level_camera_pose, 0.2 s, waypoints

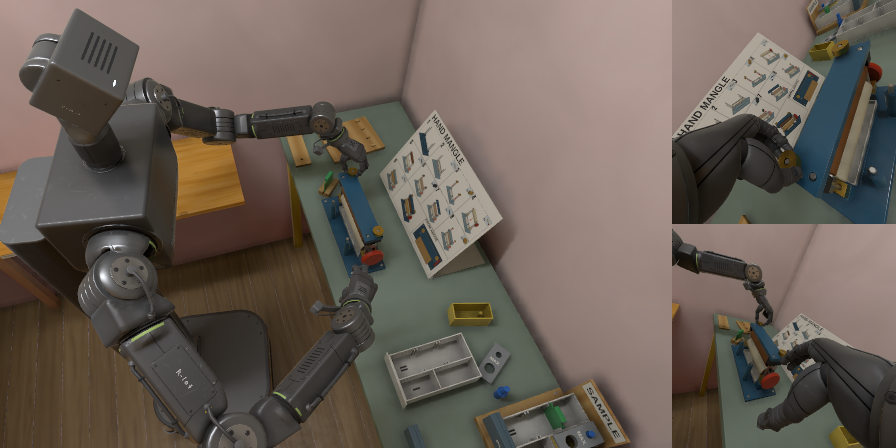R 64 956 459, -16 90 40, 44 -30 85, 67, tips 13 0 105, 20 79 106, 5 79 106, -8 34 55, -18 33 50. L 85 1027 868, 1 100 0, -97 1 25, 19, tips 16 -23 104, 19 -55 105, 3 -55 105, -9 -36 47, -18 -35 42. Base. Camera 2050, 3 83 55, 100 -3 0
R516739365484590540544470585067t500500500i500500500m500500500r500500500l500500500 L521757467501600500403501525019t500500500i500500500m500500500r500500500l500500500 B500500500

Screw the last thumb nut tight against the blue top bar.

L521757467501600500405501531005t493472489i499515495m501515493
